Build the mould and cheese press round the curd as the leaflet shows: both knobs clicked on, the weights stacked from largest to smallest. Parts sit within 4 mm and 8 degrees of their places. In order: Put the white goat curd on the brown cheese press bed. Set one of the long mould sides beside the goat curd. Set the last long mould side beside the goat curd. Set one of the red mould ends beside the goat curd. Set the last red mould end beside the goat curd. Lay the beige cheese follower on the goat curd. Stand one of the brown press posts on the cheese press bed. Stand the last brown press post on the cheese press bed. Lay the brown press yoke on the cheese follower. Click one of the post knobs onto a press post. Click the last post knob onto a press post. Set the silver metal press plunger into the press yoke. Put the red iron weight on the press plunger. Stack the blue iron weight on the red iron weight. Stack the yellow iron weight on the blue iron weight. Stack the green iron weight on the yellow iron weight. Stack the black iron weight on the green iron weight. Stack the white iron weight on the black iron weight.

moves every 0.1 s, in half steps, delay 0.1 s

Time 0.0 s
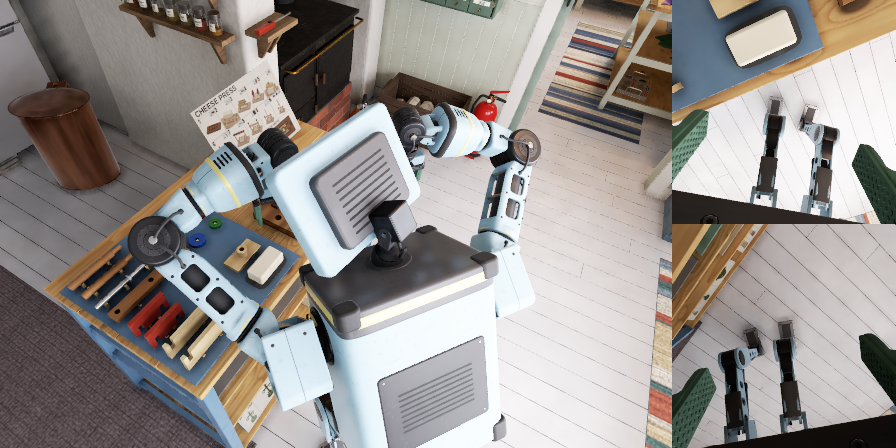C549 R549702456500600500592500539110e622668461 L475699426500600500592500540110e418664376

hold
R514510502
R535524502
R555538504
R569548506
R577552507e581544475
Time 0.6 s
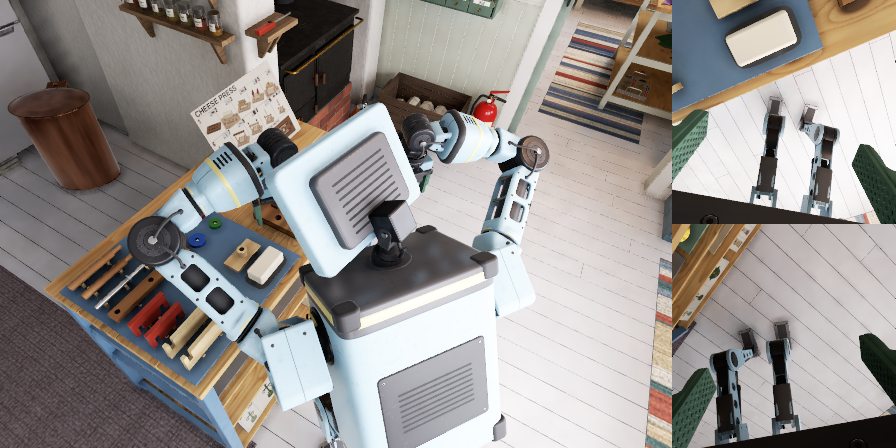C549 R560710457500600500592500539110e634675459 L475699426500600500592500540110e418664376

R580554506e579546468
R582554506e581550460
R582556506
R582554506
R582554506
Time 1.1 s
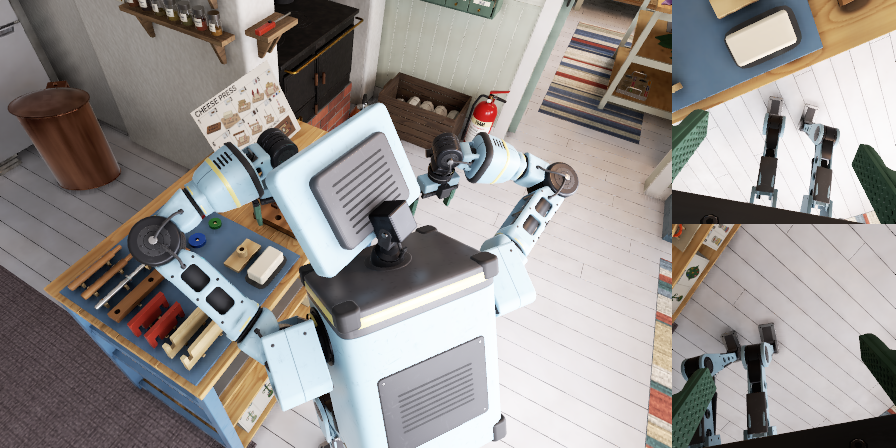C549 R582725458500600499592501539110e656689448 L475699426500600500592500540110e418664376

R577554507
R575552506
R565544505502498499500
R551534503
R530522503
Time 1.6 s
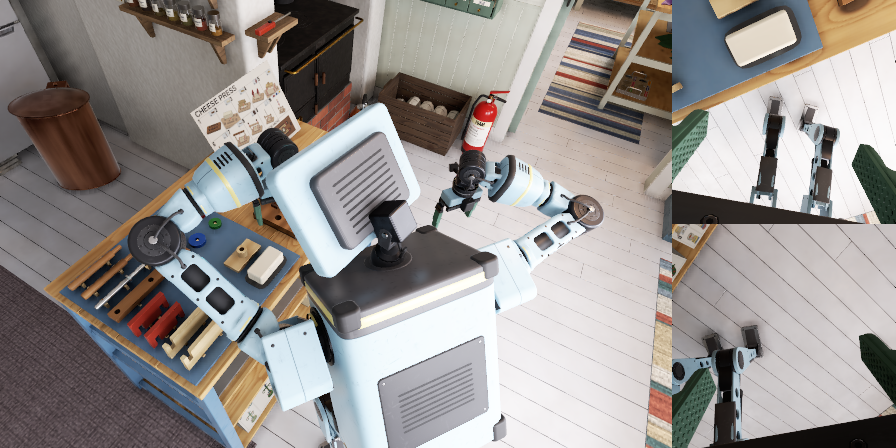C549 R601738459500600500592500540110e670701431 L475699426500600500592500540110e418664376

R512508502
hold
hold
hold
B501499500
B503495500
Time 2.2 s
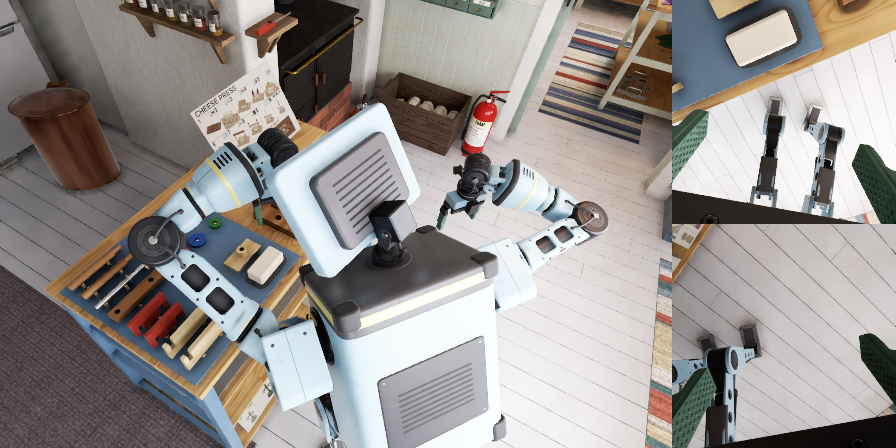C549 R603739460500600500592500540110e671701430 L475699426500600500592500540110e418664376

B506491499
B509486499
B511482499
B514478499
B516474498
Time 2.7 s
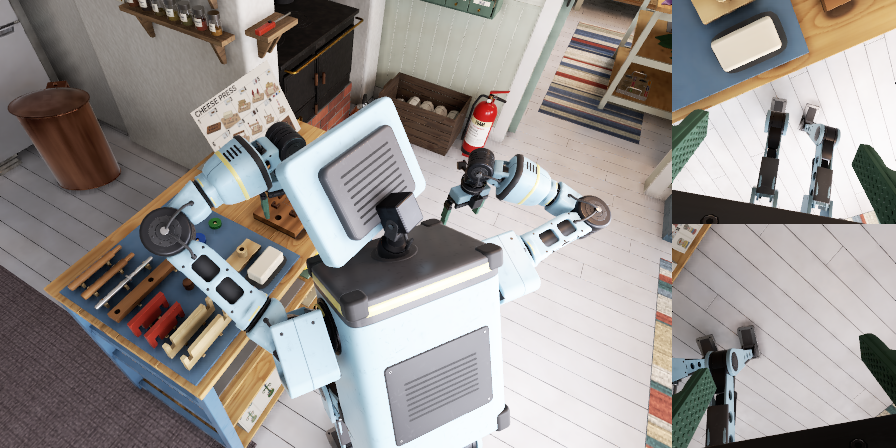C549 R608739467500600501592500540110e676701437 L480699434500600500592500540110e424664385

B518471498
B520468498
B521466498
B522465498
B523464498
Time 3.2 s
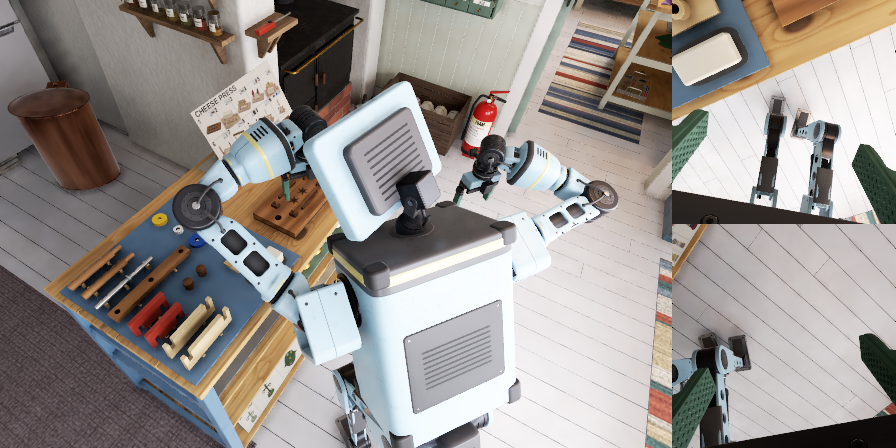C549 R621739484500600500592500539110e689701453 L493699452500600500592500539110e436664403

B524463497
B524462497
B523463498
B522465498
R499500498 B521466498
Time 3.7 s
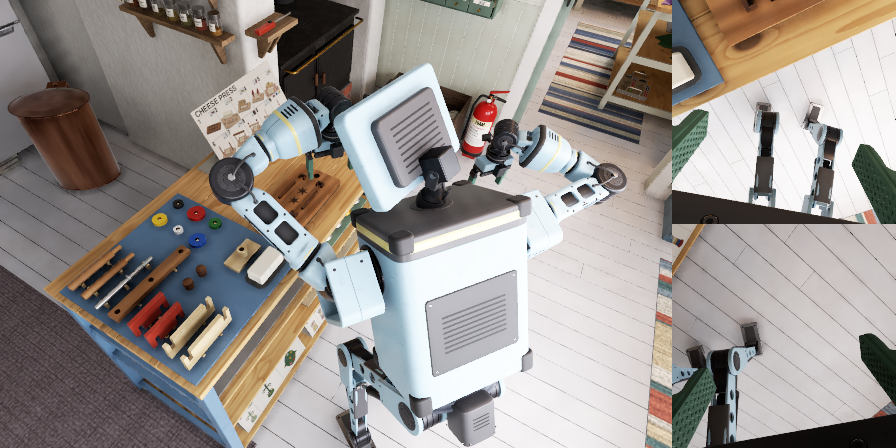C549 R636739503500600500592500538110e703701472 L507699473500600500592500538110e450664424

B520468498
B518471498
B516475498
B514478499
B512482499
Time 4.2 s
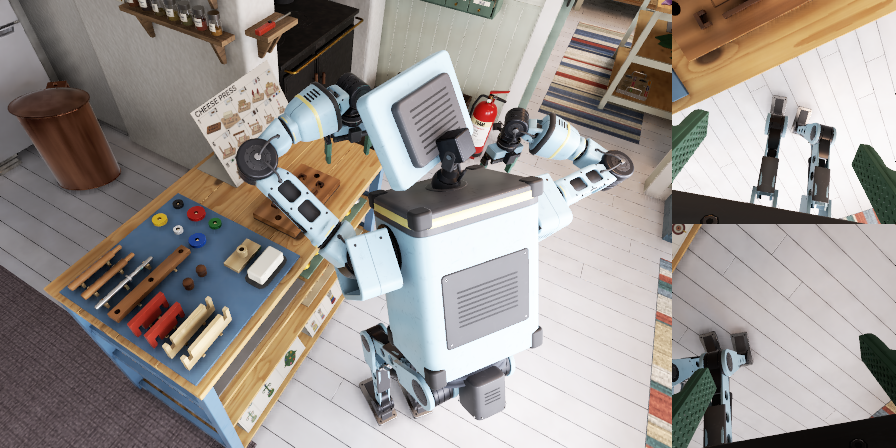C549 R647739518500600500593500538110e714701486 L518699488500600500593500537110e461664439

B509486499
B506490499
B503495500
hold
hold
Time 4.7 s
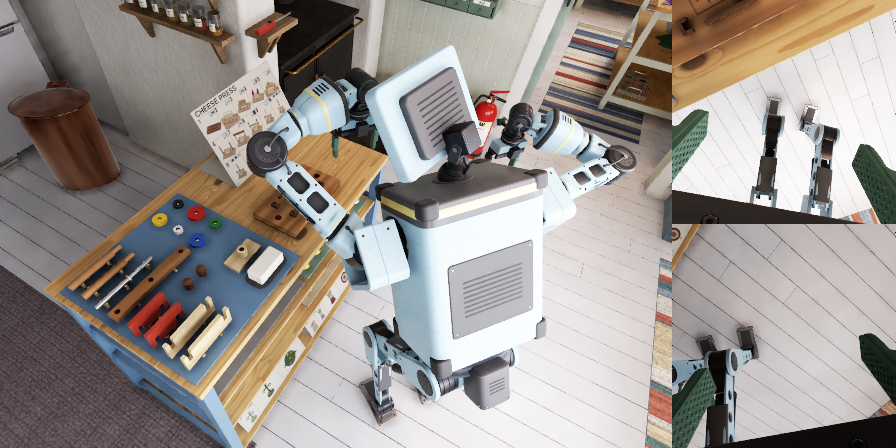C549 R650739522500600500593500538110e718701490 L522699492500600500593500537110e464664444

hold
hold
hold
L494494494500502500500
L484492485500506500497
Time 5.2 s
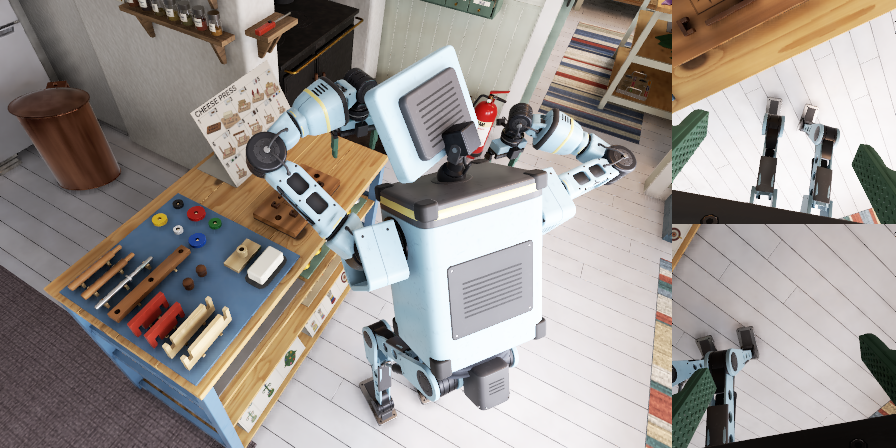C549 R650739522500600500593500538110e718701490 L521699492500600500593500537110e463664443

L474506475500512500500
L464524466500516500497
L451540456500520500500
L441548446500522500496
L437552441500524500500
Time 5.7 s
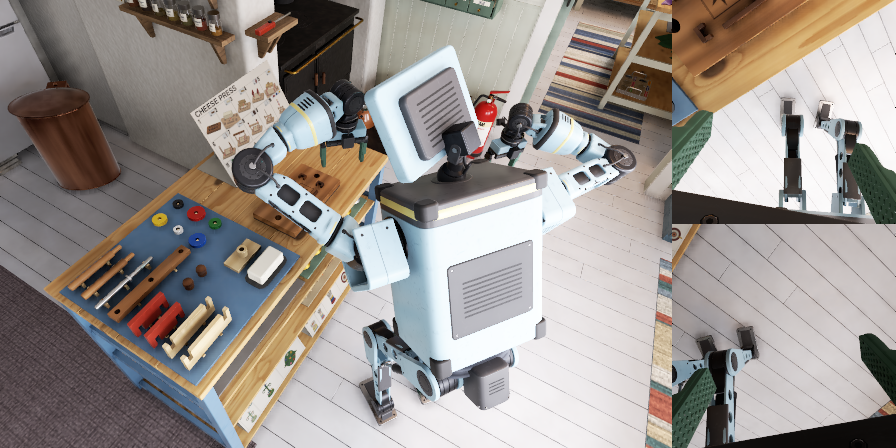C549 R650739522500600500593500538110e718701490 L510706481500600500598500521100e453673432

L435552440500526500496e458550418
L435554440498526501500e462550411
L435554440498526501497e471552410
L437552441500526500500
L437552439500526500496
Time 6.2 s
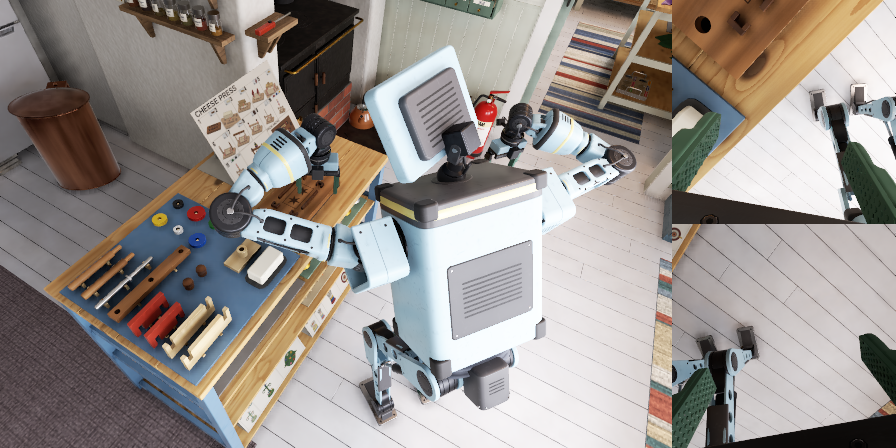C549 R650739522500600500593500538110e718701490 L492721465501600500600499496093e444688407

L435552438499526502500
L435554440499526502497
L437554441498528499500
L437552441498528499496
L437552441499526502500
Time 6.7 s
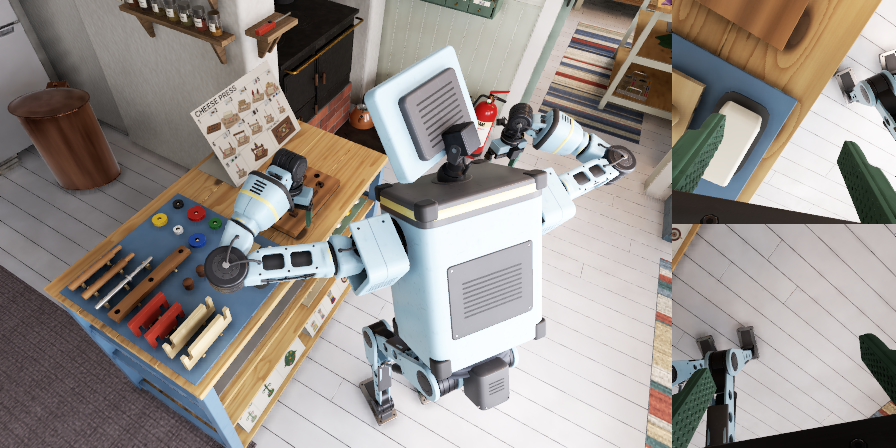C549 R650739522500600500593500538110e718701490 L474735448501600500596499471082e447701378

L438550441499524502500
Re501500498 L445546448500522500500e536528423
L451540456500520500496e534524437
L462534466499518502500e528518456
L473530473499512502500
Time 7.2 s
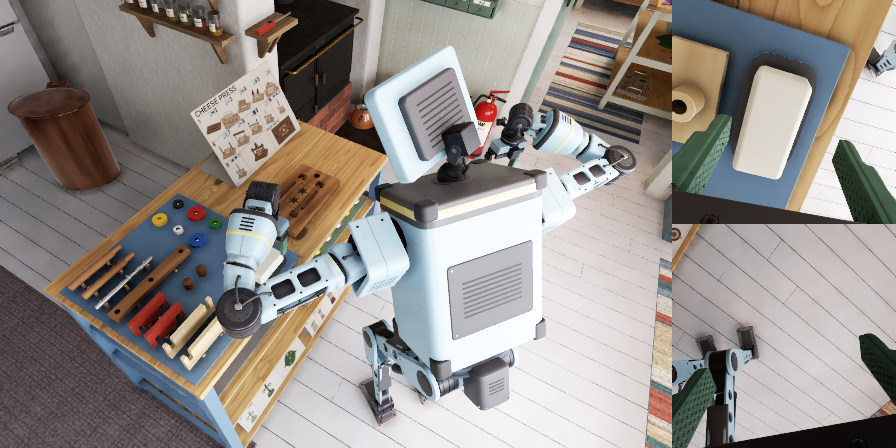C549 R650739522500600500593500538110e718701490 L460747435501600500588499452078e457708359

L484526485500506500500
L492522493
L496512499
L500504500
hold
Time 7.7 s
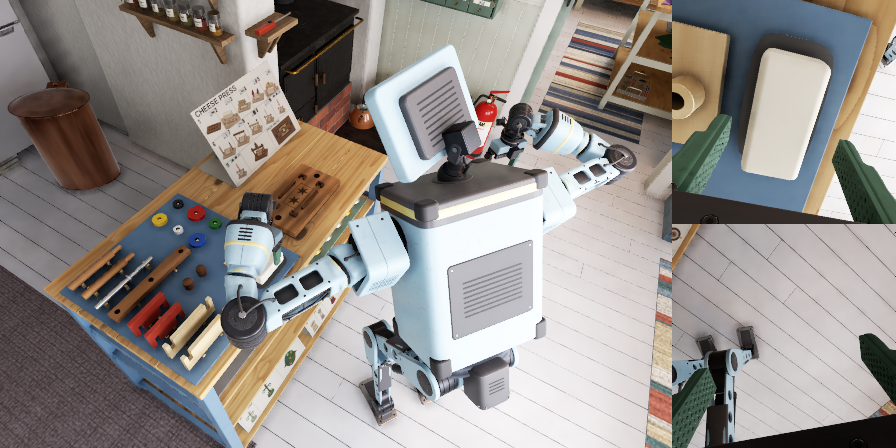C549 R650739522500600500593500538110e718701490 L458752433501600500587499450078e459709356

hold
L498530501502502501500
L496558501
L496564499
L498554499e502504501
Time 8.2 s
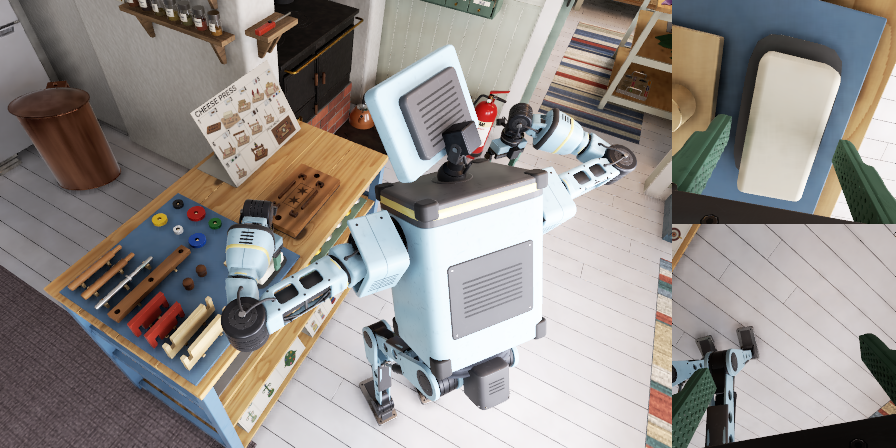C549 R650739522500600500593500538110e718701490 L457762433500600500586500449078e459708355

L500536500
L499516502
hold
hold
L500500500500502500470
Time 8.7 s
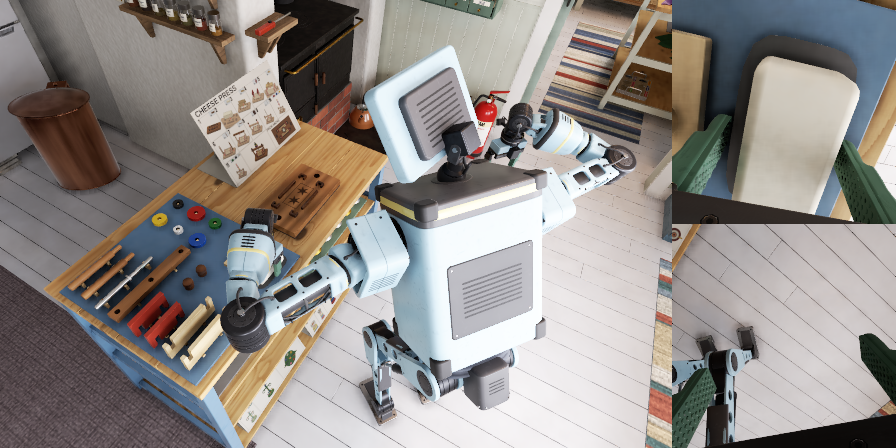C549 R650739522500600500593500538110e718701490 L457767433500600500586500449078e459709355

hold
hold
hold
L500496500
L500478500
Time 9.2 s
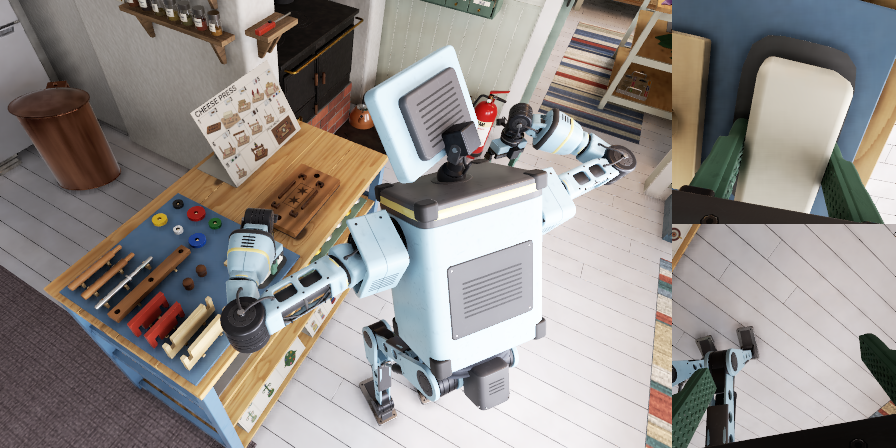C549 R650739522500600500593500538110e718701490 L457767433500600500586500449049e459709355

L501458502
L505450516
L510454535
L514468550
L518484564
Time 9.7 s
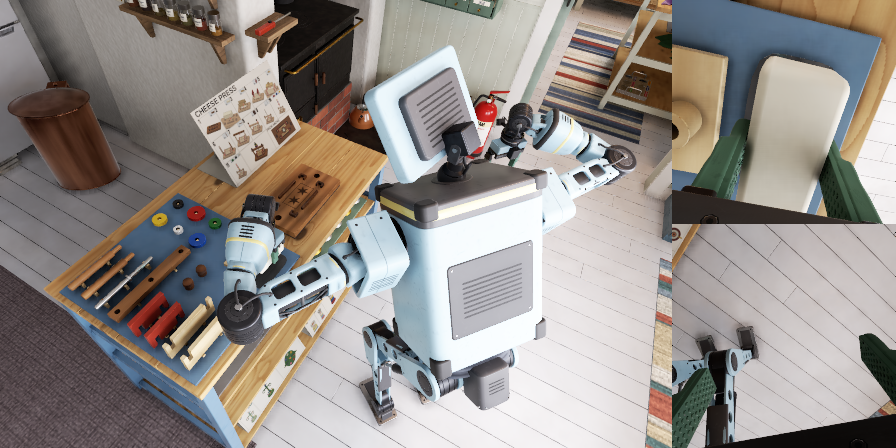C549 R650739522500600500593500538110e718701490 L459756440500600500586500449049e455707362

L524492580
L526494594
L527496598
L527496596
L528494599e481478611
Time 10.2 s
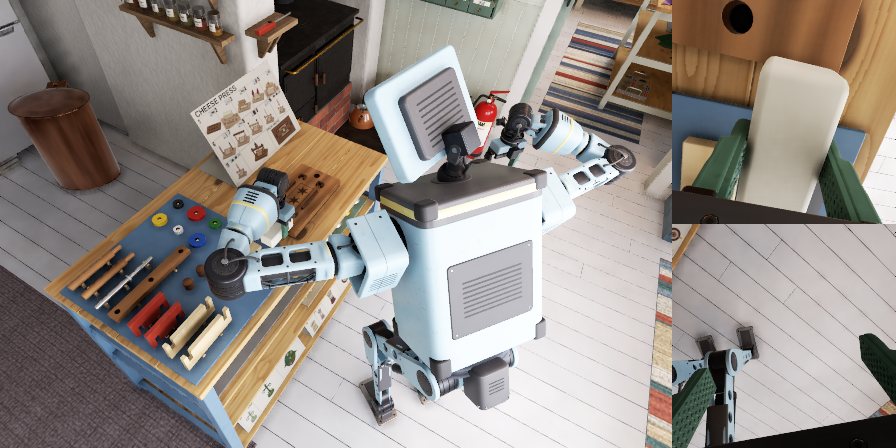C549 R650739522500600500593500538110e718701490 L466755464500600500586500449049e444702389

L528494599e489476610
L528494599e497480606
L528496599e506484604
L527494596e513486600
L525496589e518488591
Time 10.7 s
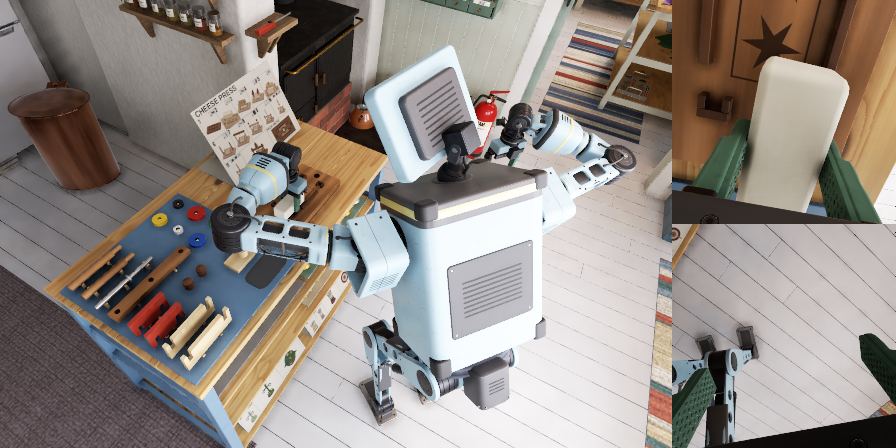C549 R650739522500600500593500538110e718701490 L473754491500600500586500449049e444697419

L522500578
L518506564
L513518546
L508528530
L502528513
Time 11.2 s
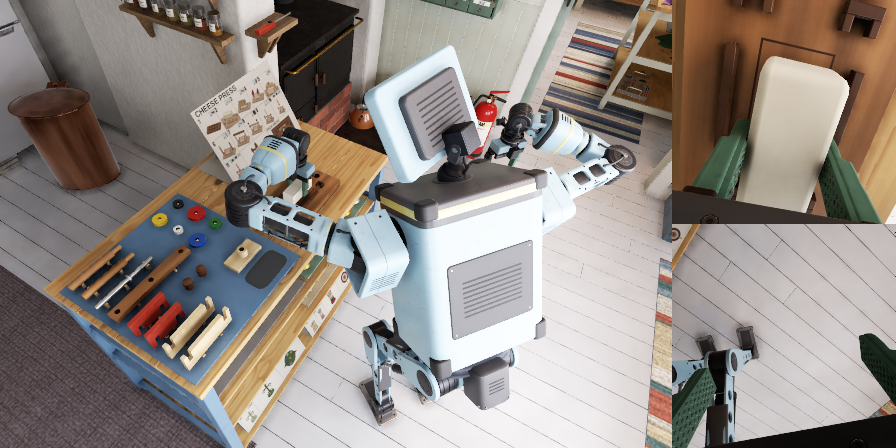C549 R650739522500600500593500538110e718701490 L478758507500600500586500449049e449697435

L501522504500498500500
hold
L500502500
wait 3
L501496498
hold
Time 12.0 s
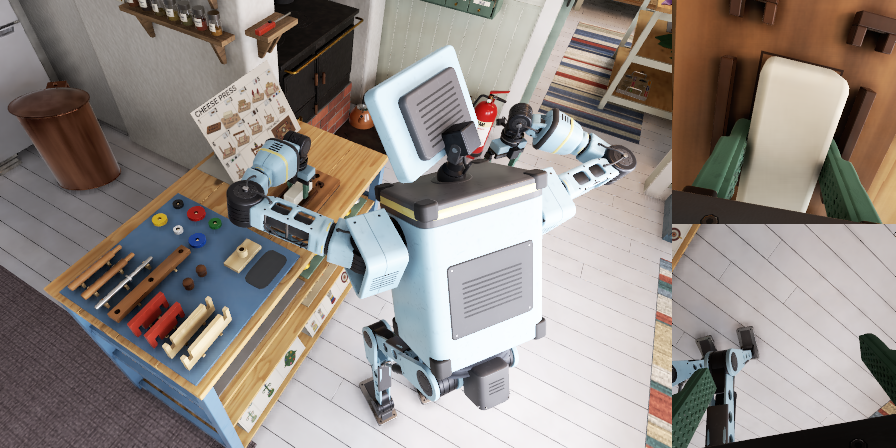C549 R650739522500600500593500538110e718701490 L478761508500600500586500449049e449699436

hold
hold
L500500500500500500513
hold
hold
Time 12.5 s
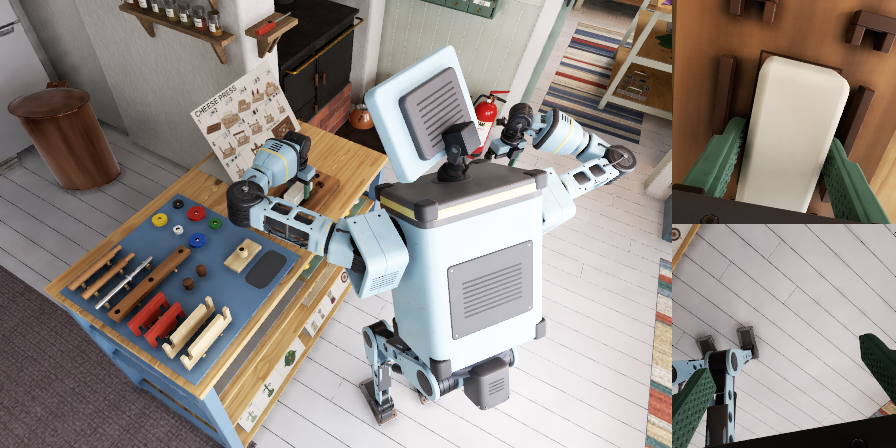C549 R650739522500600500593500538110e718701490 L478761507500600500586500449062e449699436

hold
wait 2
L500474500
L500448500e501474498
L501432498e501470496
L498432493e500472492
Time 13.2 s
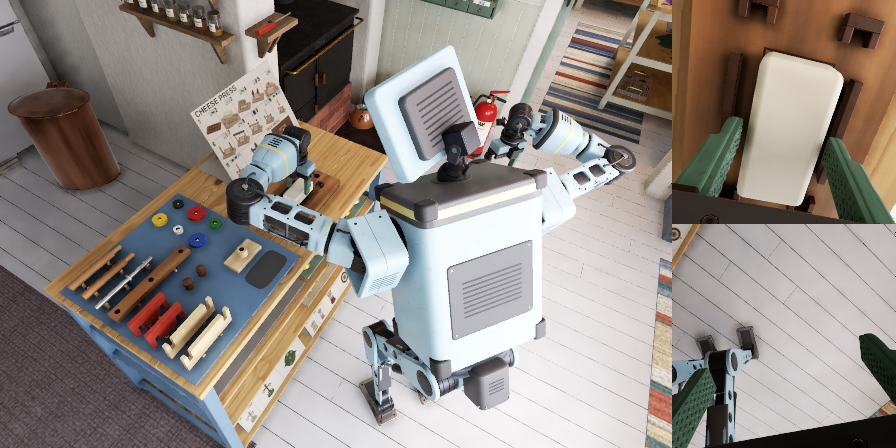C549 R650739522500600500593500538110e718701490 L478751507500600500586500449062e449695435

L488444478
L479462460500500500497
L469480443
L463494428500500500496
L457500416
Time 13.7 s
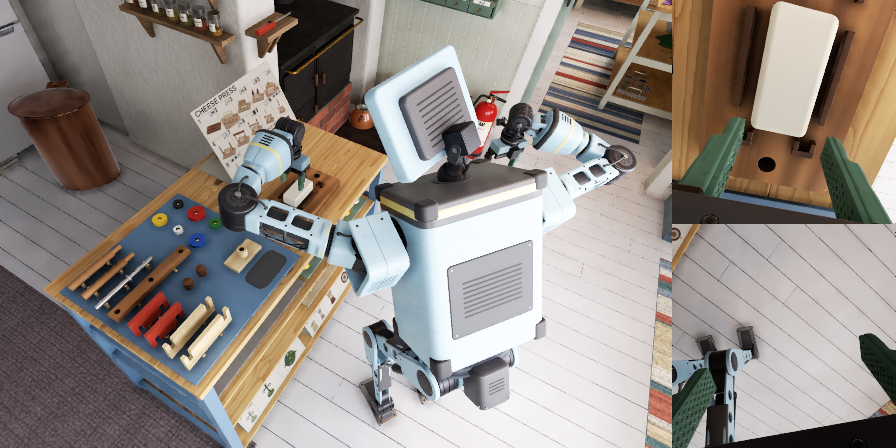C549 R650739522500600500593500538110e718701490 L472742495500600500586500449057e445693422

L453500408
L451500406
L451500406498500499496
L451500406
L451500406
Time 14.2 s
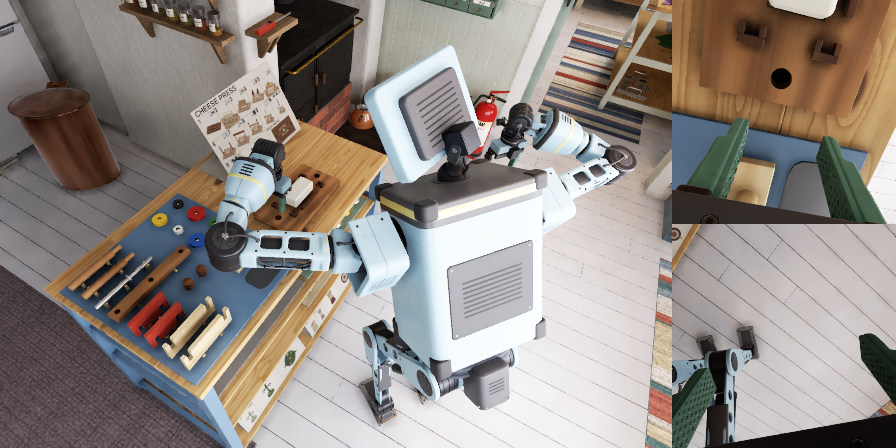C549 R650739522500600500593500538110e718701490 L459742469500600500586500449053e444699394

L452500404
L452500404498500499497
L450500405
Re499500502 L451500406e536532417
L452500404e539534422
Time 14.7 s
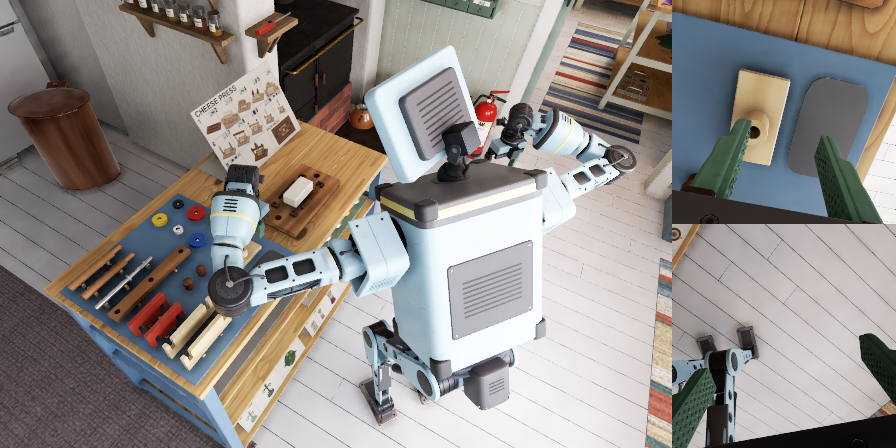C549 R650739522500600500593500538110e718701490 L445742443501600500586499449050e451706368

L451502406499500502496e541524427
L450502405e544504432
L451498406e546488432
Re501496498 L452498404e548472437
L450500403498500499496e548458446
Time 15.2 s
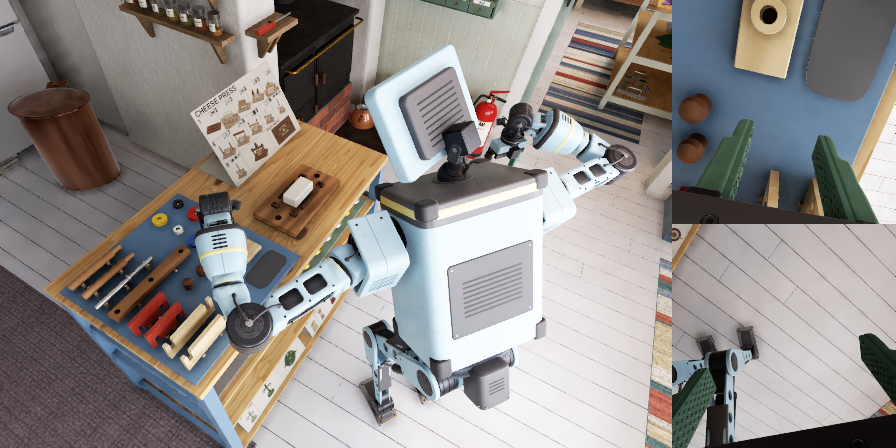C549 R650739522500600500593500538110e718701490 L432742417500600500586500449046e464706349

L450498405e549454450
L451498408
L451500408
L453500408499500502497
L457500416
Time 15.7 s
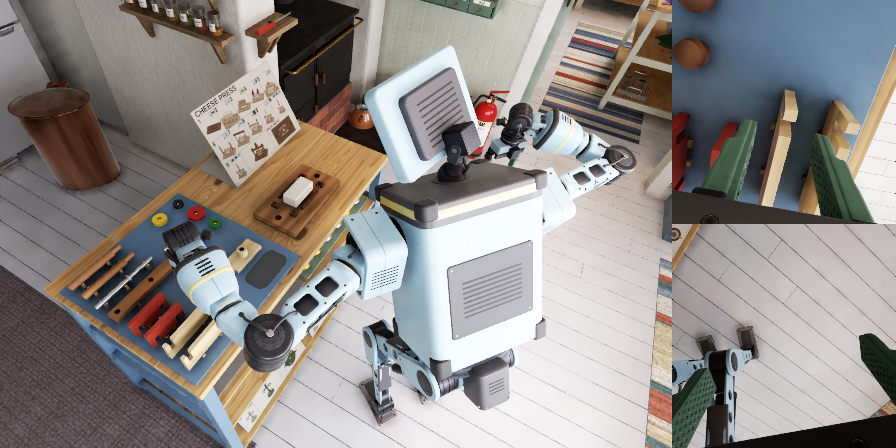C549 R650739522500600500593500538110e718701490 L418742391500600500586500449039e475699339

L463500428
L469502443
L478506456e506506495
L487514473
L493518488
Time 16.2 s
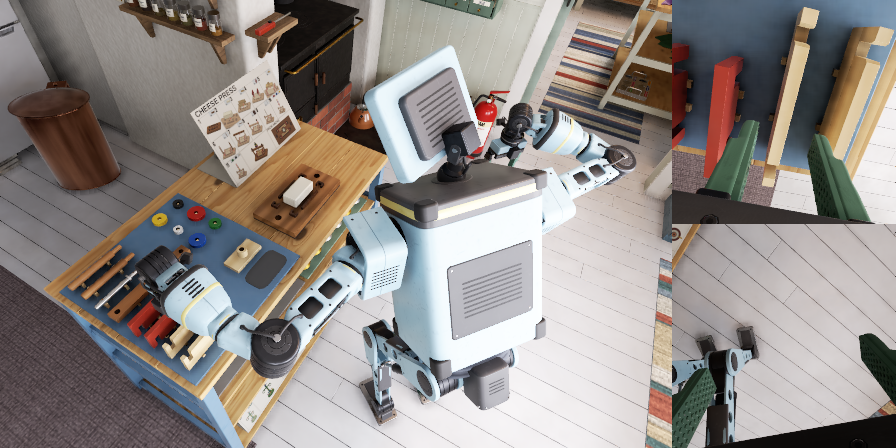C549 R650739522500600500593500538110e718701490 L411744377500600500586500449039e477700337

L497512495
hold
hold
L499524502501500498500
L497548503
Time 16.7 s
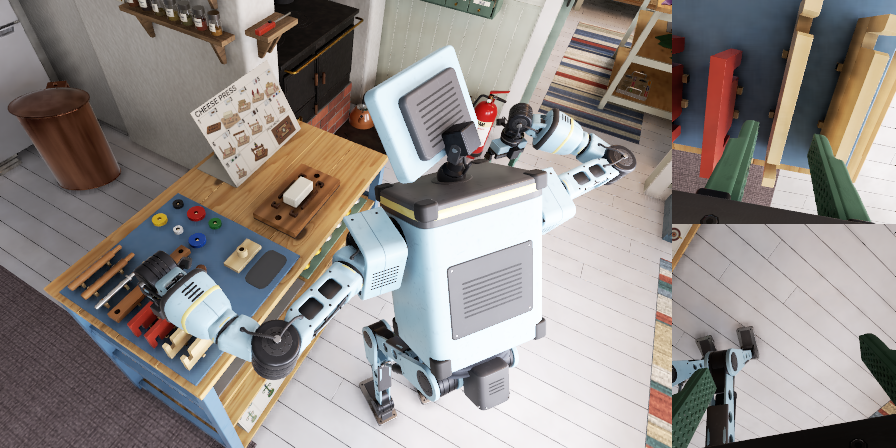C549 R650739522500600500593500538110e718701490 L411747376500600500586500449039e477700337

L498552501
L500542500
L502526501
L500512500
L500504500
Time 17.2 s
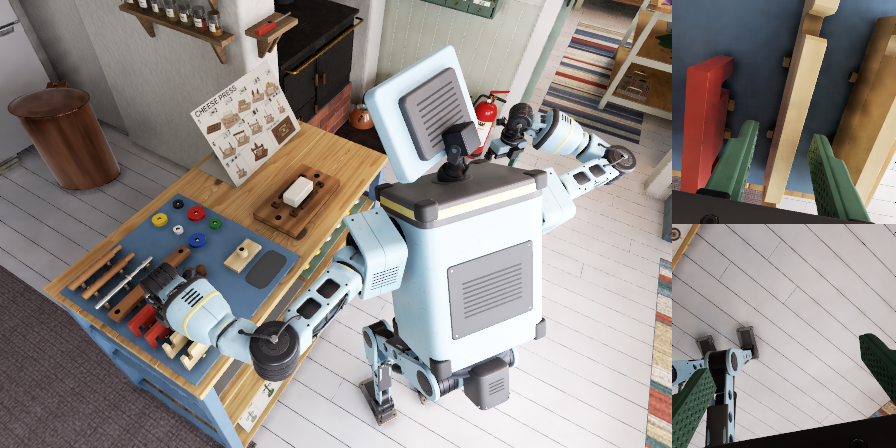C549 R650739522500600500593500538110e718701490 L410757376501600500586499449039e477702337

L500502500
L500500500500500500461
hold
hold
hold
